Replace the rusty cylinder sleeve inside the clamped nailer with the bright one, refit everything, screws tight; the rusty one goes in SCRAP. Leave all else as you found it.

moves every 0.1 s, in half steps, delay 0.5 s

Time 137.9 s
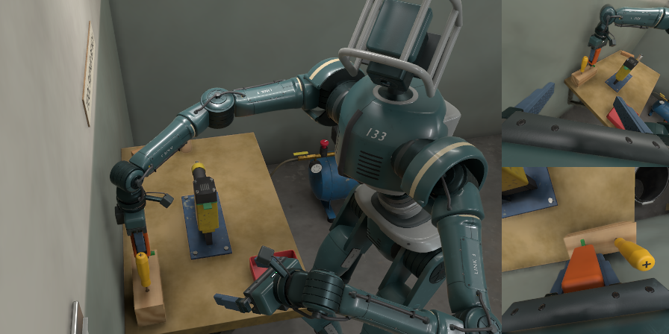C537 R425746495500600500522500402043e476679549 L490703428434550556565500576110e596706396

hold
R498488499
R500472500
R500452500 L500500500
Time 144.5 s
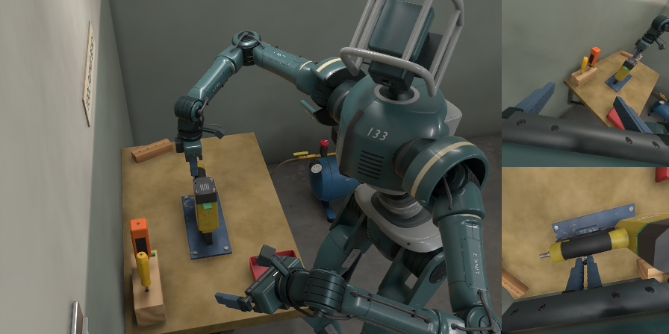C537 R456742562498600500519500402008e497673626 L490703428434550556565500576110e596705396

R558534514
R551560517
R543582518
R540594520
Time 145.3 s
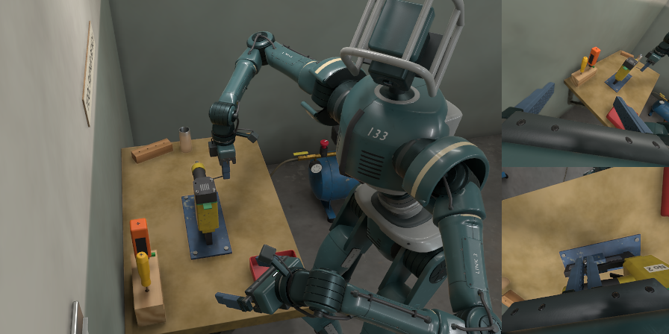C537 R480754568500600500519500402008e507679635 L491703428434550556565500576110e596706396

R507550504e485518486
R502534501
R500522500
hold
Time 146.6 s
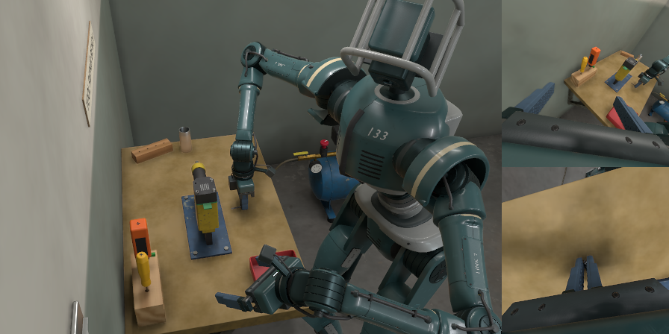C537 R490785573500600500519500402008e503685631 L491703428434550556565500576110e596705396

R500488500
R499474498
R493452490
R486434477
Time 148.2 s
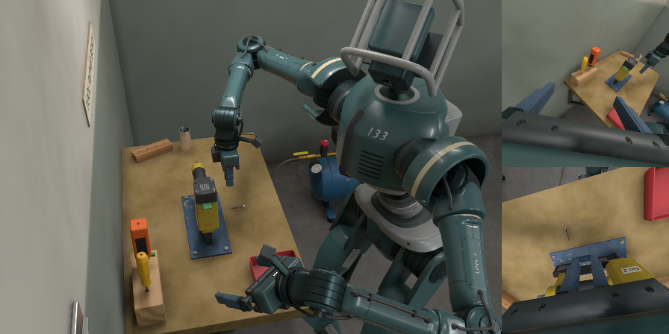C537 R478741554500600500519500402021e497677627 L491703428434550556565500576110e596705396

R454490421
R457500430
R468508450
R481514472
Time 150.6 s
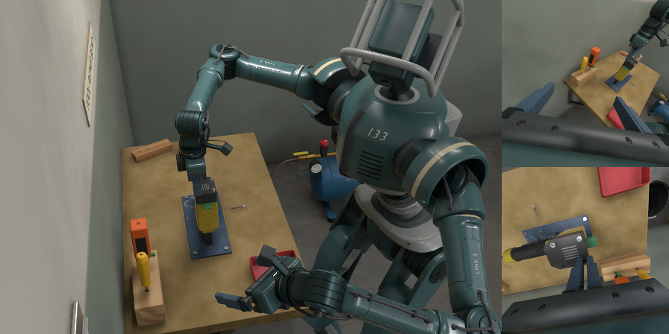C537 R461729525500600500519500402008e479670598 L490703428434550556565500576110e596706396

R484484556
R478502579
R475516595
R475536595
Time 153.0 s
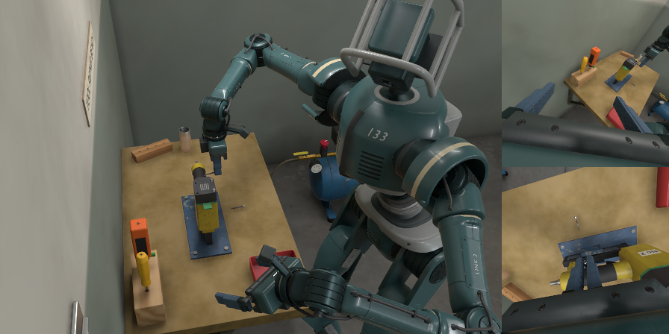C537 R475746567500600500519500402007e507679635 L491703428434550556565500576110e596706396

R530584535
R520572524
R509556511
R503538503
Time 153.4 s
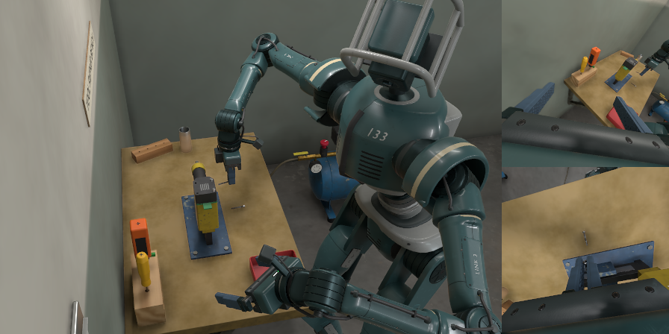C537 R483763574500600500519500402007e512681638 L490703428434550556565500576110e596706396

R500522500
R498510499
hold
hold
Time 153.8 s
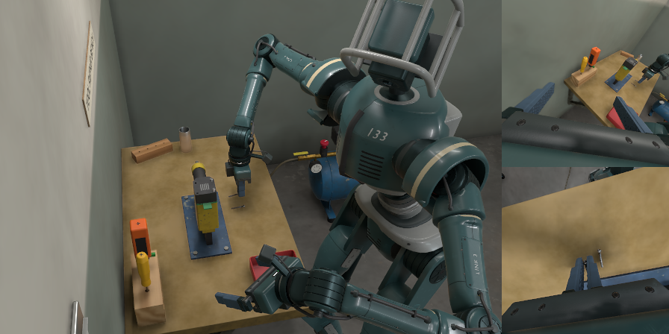C537 R488781581500600500519500402007e511682637 L491703428434550556565500576110e596706396

hold
R500500500501500498513
hold
hold
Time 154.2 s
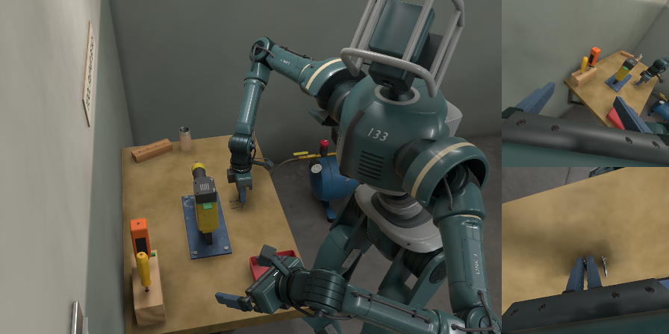C537 R488785581499600500519500402007e509683636 L491703428434550556565500576110e596706396

hold
hold
hold
hold
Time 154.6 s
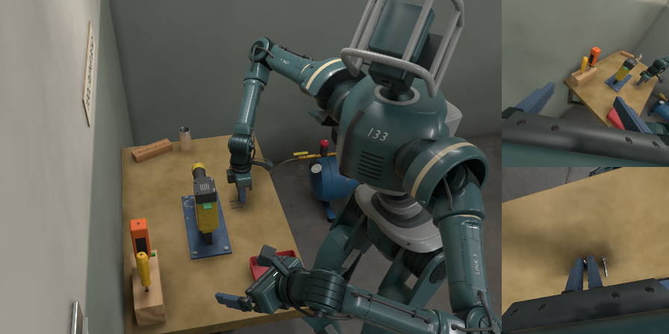C537 R488785581500600500519500402018e509683636 L490703428434550556565500576110e596706396

hold
R499488498
R497474495
R492454485
R487436471
R482422460
R479416450
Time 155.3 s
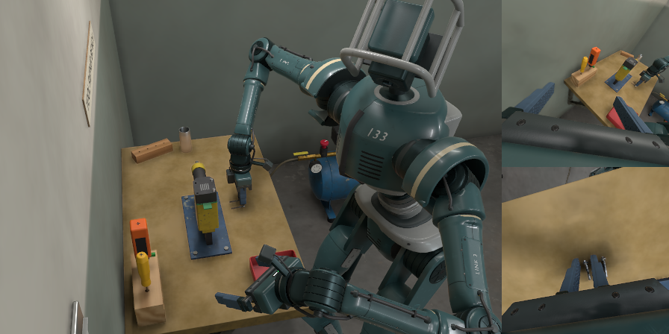C537 R488785581500600500519500402020e509683636 L491703428434550556565500576110e596706396

R476414445e471490484
R475414447e466486480
R475414447e463484475
R475416447e460484472
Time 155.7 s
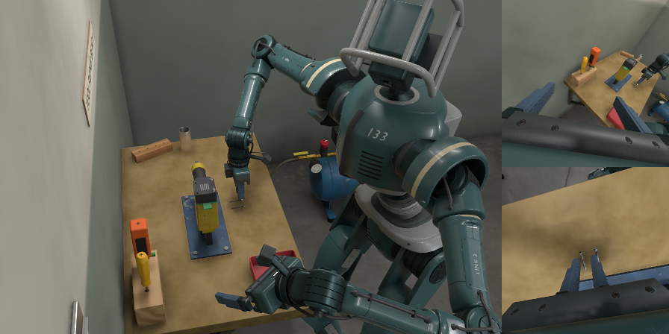C537 R486773576500600500519500402020e511681637 L491703428434550556565500576110e596706396

R476416445e460480464
R476416445e458472459
R475416447e458472457
R475424447e461472456
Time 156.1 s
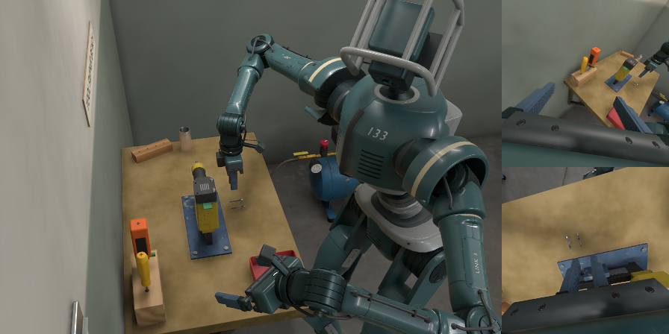C537 R481754565500600500519500402020e504679632 L490703428434550556565500576110e596705396

R475448441
R474472439
R479496450
R485512471499500502500
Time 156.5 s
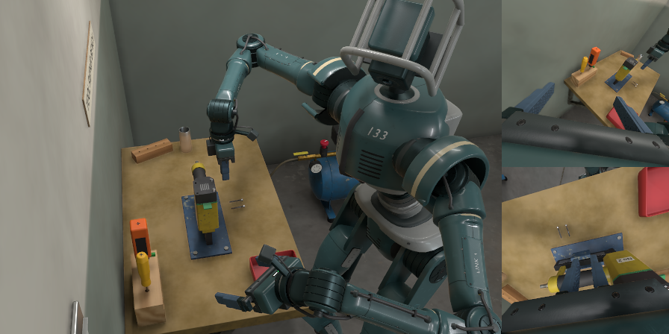C537 R476735553500600500519500402020e495673624 L491703428434550556565500576110e596705396

R493522488
R499524496
R502516501
hold
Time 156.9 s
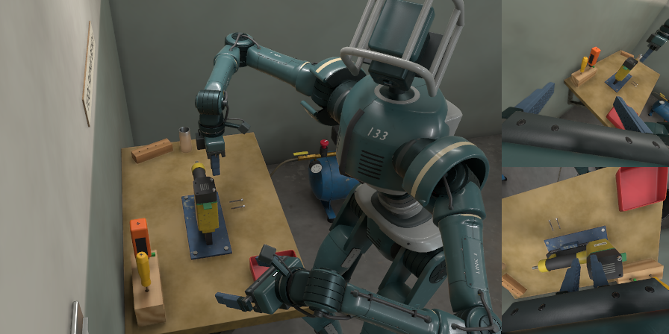C537 R470725540501600500519500402020e486669613 L490703428434550556565500576110e596705396

hold
R500500500500500500480
hold
hold
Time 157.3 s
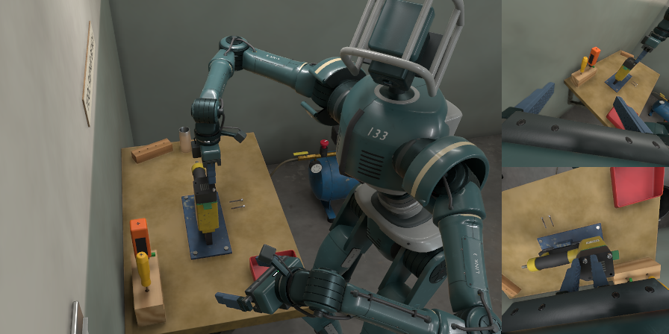C537 R469729538500600500519500402020e485671611 L491703428434550556565500576110e596705396

hold
hold
hold
R500494500
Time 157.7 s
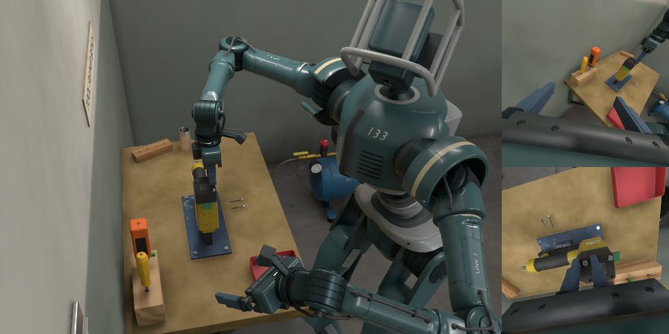C537 R469730538500600500519500402012e485671611 L491703428434550556565500576110e596705396

R500488500
R500472500
R498454499
R497444503
R493446509
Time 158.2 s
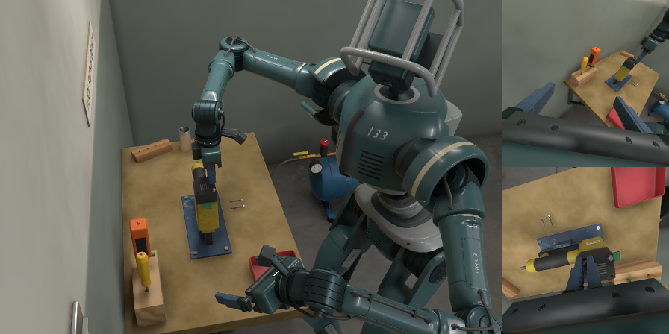C537 R469730538500600500519500402008e485671611 L491703428434550556565500576110e596705396

R478466527
R462492547
R451522563
R448546568
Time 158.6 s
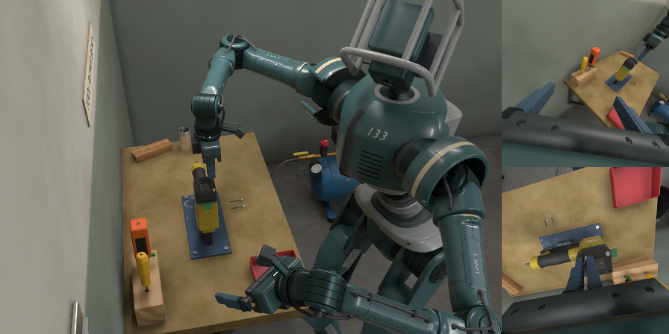C537 R469722538500600500519500402008e486668611 L491703428434550556565500576110e596705396

R448556568e526516534
R451558563
R465562544
R483568524
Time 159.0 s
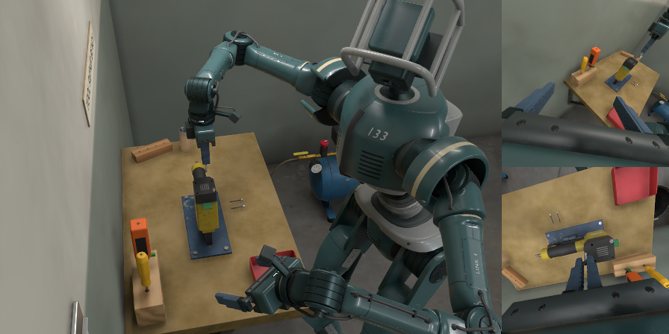C537 R463717545500600500519500402008e489669617 L491703428434550556565500576110e596705396

R504562509
R519550505
R534532505
R543518508
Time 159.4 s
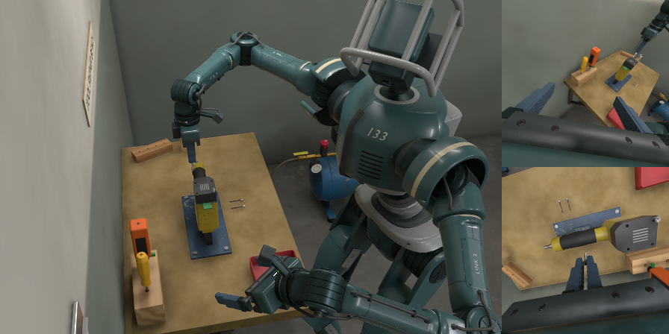C537 R452729560500600500519500402008e494673623 L491703428434550556565500576110e596706396

R551512510
R555506511
R557504512
R555506511
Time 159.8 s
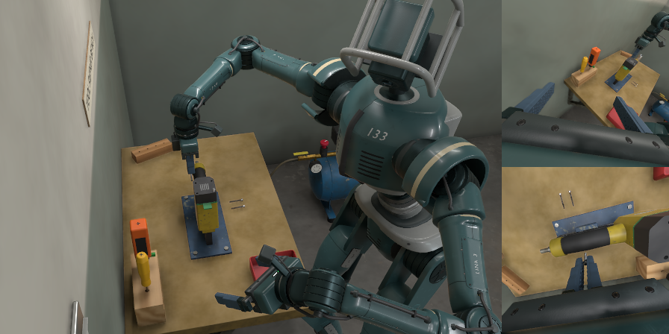C537 R454741562499600500519500402008e495676625 L490703428434550556565500576110e596706396

R557514510
R562526509
R557550506
R548574499
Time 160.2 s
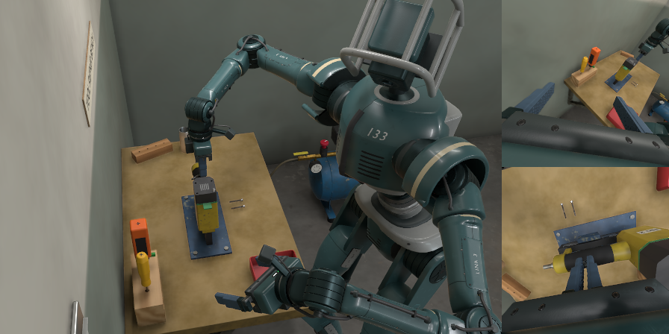C537 R464743564498600500519500402008e501677630 L490703428434550556565500576110e596706396

R545590496
R545596496
R544596498e478514483
R540590497498500499500e472514475
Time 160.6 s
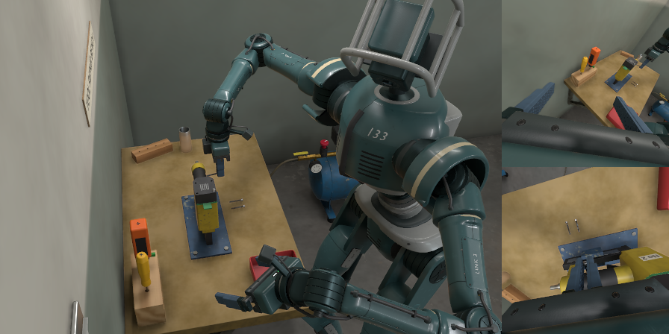C537 R477748566499600500519500402007e506679634 L491703428434550556565500576110e596706396

R528576497e475518476
R513558499
R504538501
R500524500
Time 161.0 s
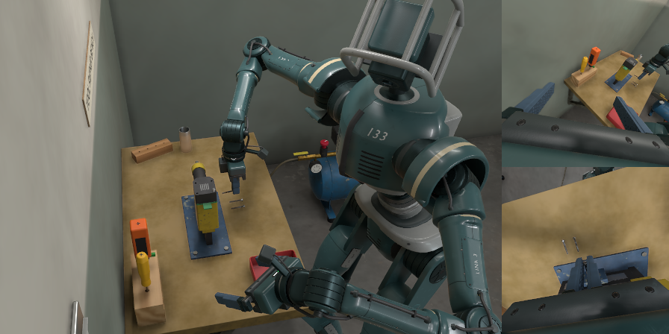C537 R487768565500600501519501402007e502683631 L491703428434550556565500576110e596705396

hold
hold
hold
R500500500501500498513
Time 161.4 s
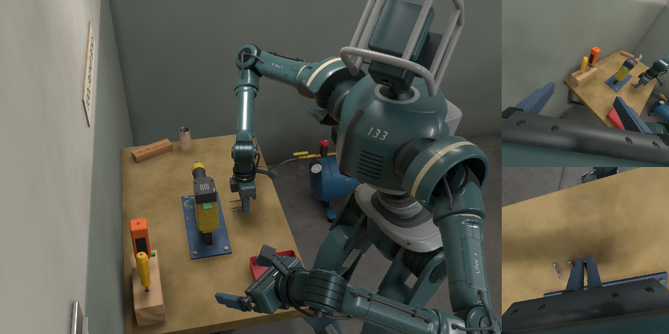C537 R492783565500600500519500402007e498686627 L490703428434550556565500576110e596705396

hold
hold
hold
R498498499
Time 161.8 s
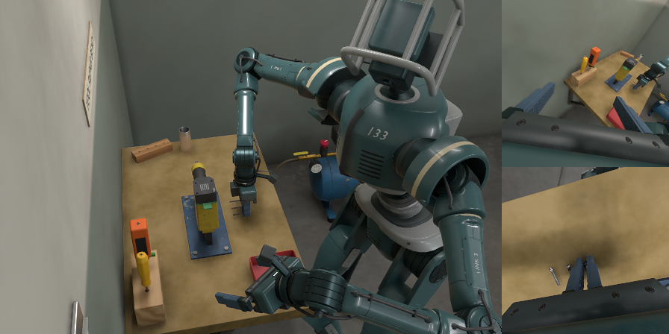C537 R492785565500600500519500402007e497687626 L491703428434550556565500576110e596705396

hold
hold
hold
R500488500
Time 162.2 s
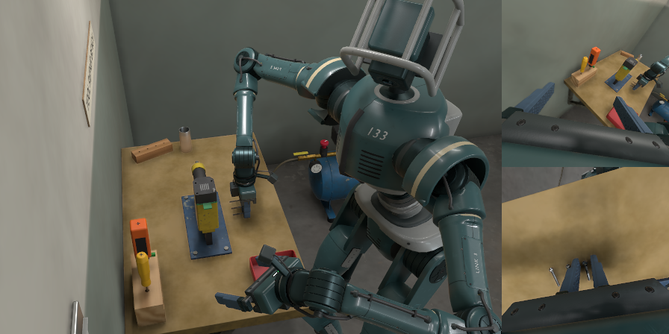C537 R492785565500600500519500402020e497687626 L491703428434550556565500576110e596705396

R499474498
R493454488
R486436475
R481422464
R479416457
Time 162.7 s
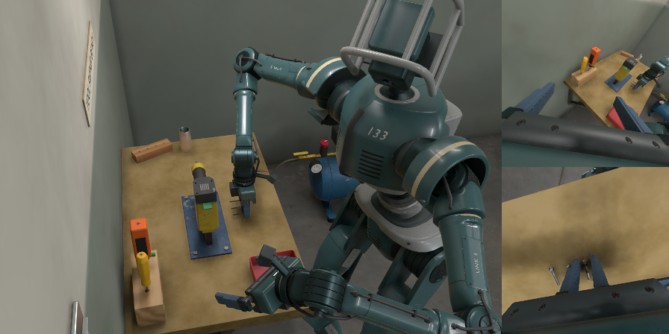C537 R491785565500600500519500402020e498686626 L491703428434550556565500576110e596705396

R476414454
R476414454
R475412456e472472473
R473412455
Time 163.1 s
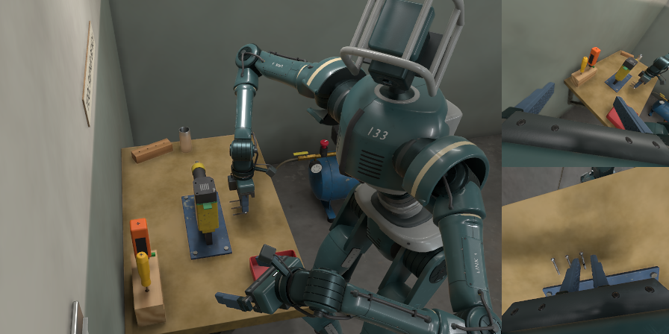C537 R489773561500600500519500402020e498683627 L491703428434550556565500576110e596705396

R474414453
R476414454
R476418454
R474426451
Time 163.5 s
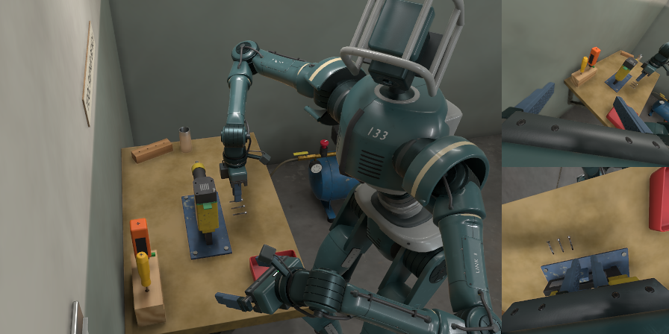C537 R484754551500600500519500402020e493678622 L490703428434550556565500576110e596705396

R470450446e470472444
R468476443e471476440
R476498454e478488452
R487512473499500502500e487502471
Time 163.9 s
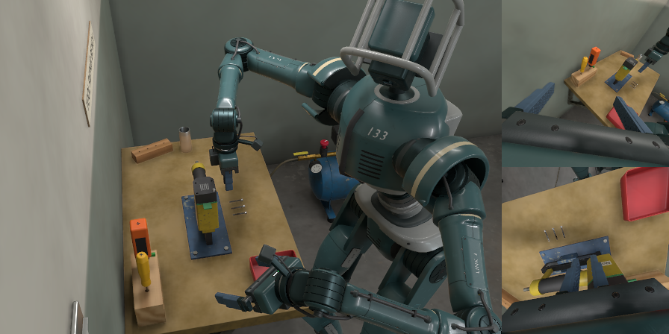C537 R479734541500600500519500402020e487672614 L490703428434550556565500576110e596705396

R495520488
R499522498
R500516500
hold
